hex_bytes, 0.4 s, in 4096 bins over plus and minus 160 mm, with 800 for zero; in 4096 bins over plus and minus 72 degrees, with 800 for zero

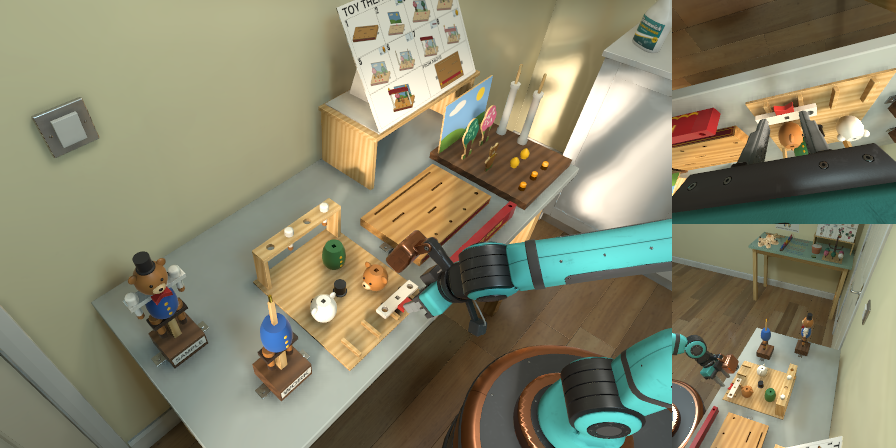R 167 812 556, -36 86 35, -70 0 -71, 42. Camera 875, 0 73 69, 100 0 0

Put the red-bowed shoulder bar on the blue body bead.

7FE8099858008008009E2
